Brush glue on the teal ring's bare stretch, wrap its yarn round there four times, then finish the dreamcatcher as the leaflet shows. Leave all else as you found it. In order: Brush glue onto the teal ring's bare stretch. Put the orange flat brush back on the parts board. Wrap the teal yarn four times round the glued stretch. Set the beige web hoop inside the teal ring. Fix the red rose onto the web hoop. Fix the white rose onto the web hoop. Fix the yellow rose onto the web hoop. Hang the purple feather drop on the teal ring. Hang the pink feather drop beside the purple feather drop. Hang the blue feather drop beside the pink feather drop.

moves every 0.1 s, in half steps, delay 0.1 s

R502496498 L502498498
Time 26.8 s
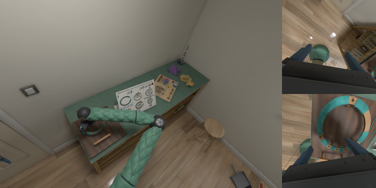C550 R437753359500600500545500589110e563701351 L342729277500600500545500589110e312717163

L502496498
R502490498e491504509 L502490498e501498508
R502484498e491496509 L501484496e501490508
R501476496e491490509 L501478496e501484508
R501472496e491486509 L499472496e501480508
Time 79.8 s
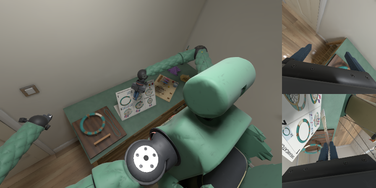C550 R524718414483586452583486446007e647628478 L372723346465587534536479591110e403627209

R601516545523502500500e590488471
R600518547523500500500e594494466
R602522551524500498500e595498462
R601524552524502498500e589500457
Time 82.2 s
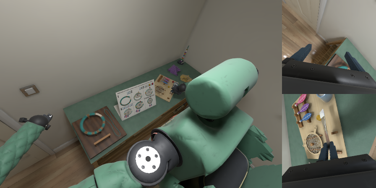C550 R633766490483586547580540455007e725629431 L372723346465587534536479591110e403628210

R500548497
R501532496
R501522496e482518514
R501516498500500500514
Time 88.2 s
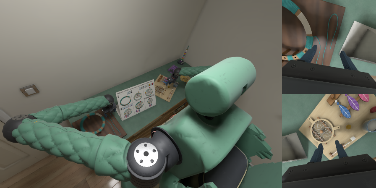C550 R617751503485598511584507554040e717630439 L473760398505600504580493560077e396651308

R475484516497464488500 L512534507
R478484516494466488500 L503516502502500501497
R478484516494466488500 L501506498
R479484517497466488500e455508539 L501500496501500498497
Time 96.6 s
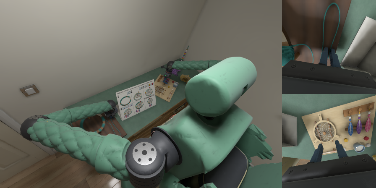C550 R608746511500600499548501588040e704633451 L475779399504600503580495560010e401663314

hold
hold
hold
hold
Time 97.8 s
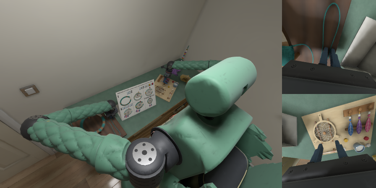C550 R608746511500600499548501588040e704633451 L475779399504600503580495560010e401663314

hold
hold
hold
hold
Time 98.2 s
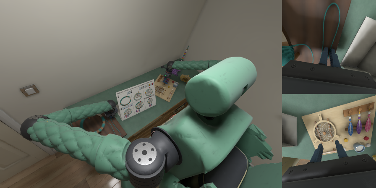C550 R608746511500600499548501588040e704633451 L475779399504600503580495560010e401663314

hold
hold
hold
hold
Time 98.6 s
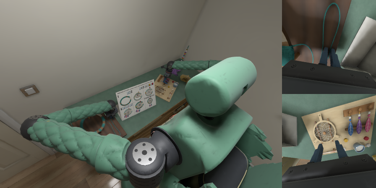C550 R608746511500600499548501588040e704633451 L475779399504600503580495560010e401663314

hold
hold
hold
hold
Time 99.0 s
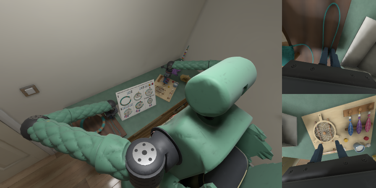C550 R608746511500600499548501588040e704633451 L475779399504600503580495560010e401663314

hold
hold
hold
hold
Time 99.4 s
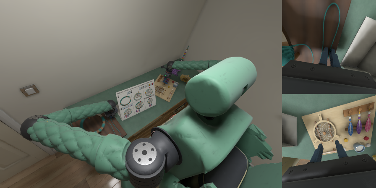C550 R608746511500600499548501588040e704633451 L475779399505600503580495560010e401663314

hold
hold
hold
hold
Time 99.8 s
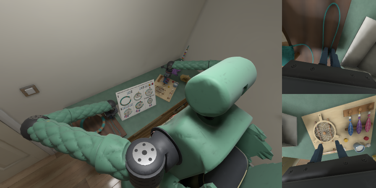C550 R608746511500600499548501588040e704633451 L475779399505600503580495560010e401663314

L500500503
L481484515
L458462528501500498497
L444450533495506496500e492458514
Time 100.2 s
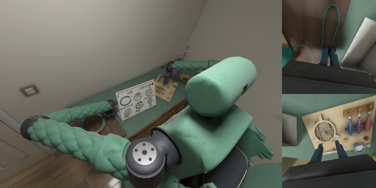C550 R608746511500600499548501588040e704633451 L474779401505600503580494560009e401662314

L445454529487512497500
L460468522480516497500
L476482515472520496500
L487494507470522497500
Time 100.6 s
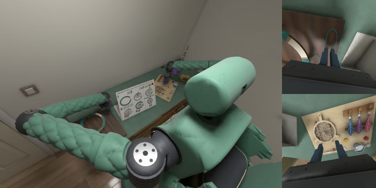C550 R608746511500600499548501588040e705633450 L463770408507600494584497554009e400654317

L491496505471522495500
L492498504471522495497
L490498503471524498500
L489496504471524498500
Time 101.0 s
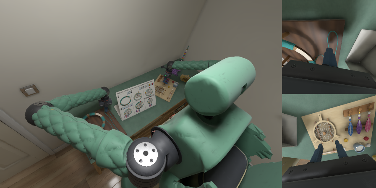C550 R608746511500600499548501588040e705633450 L461769410508595471592504539000e404653329

L491496505471522495500
L491496505471522495500e547512574
L489496504470524497500
L488494506471524498500
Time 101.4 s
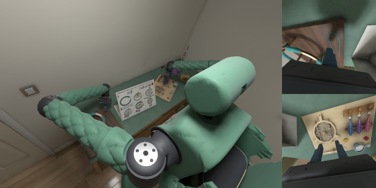C550 R608746511500600499548501588040e705633450 L459769411504586450598508521000e411654341

L488496506472522496500
L488494506471522495500
L488494506470522497500
L488496503471522498500
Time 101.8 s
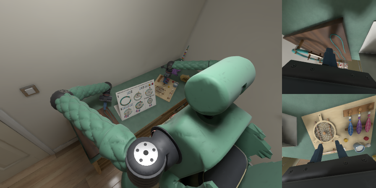C550 R608746511500600499548501588040e705633450 L456768413496573432600507502000e420657352

L486498499471522498500
L483502489470522497500
L483508477471520498500
L481520453474514500500e534532521
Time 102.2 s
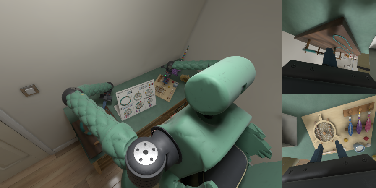C550 R608746511500600499548501588040e705633450 L453768414486556418599503484000e429661361

L479526436482508501500e515528504
L481528430486504502500
L486522433493500502500
L486514439496500502500
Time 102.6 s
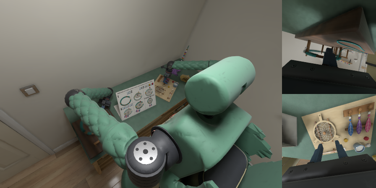C550 R608746511500600499548501588040e705633450 L449774402479543412597500477000e430665360

L487506447
L491502453
L491502460500500500515
L494500475
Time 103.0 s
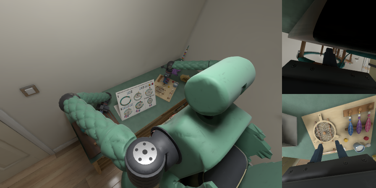C550 R608746511500600499548501588040e705633450 L446777390479541411597500477000e424666354

L497498488e508504509
hold
hold
hold
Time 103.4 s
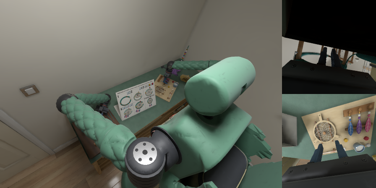C550 R608746511500600499548501588040e705633450 L445777387479541411597500477015e423665352

hold
L506496528
L515490559
L520478579506500499500
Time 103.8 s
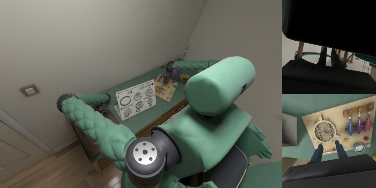C550 R608746511500600499548501588040e705633450 L446777390479541411597500477015e424665354

L521470581511498499500e543494549
L522468567520494497500e523482533
L523470548528488499500
L520478526532484502500
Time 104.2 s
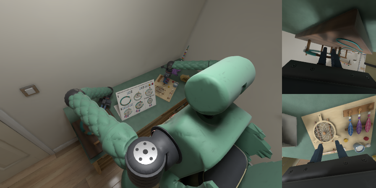C550 R608746511500600499548501588040e705633450 L451772407481548414598501479015e430663361

L517488508530480503500
L518498496530478503500
L516500492530478503500
L517500491530478503500
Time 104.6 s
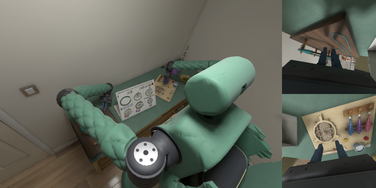C550 R608746511500600499548501588040e705633450 L455769411491566425600506494015e422658355

L517498491528478504500e474494468
L517498491529476505500e472492464
L516498489530476503500e474496465
L514500488530478503500
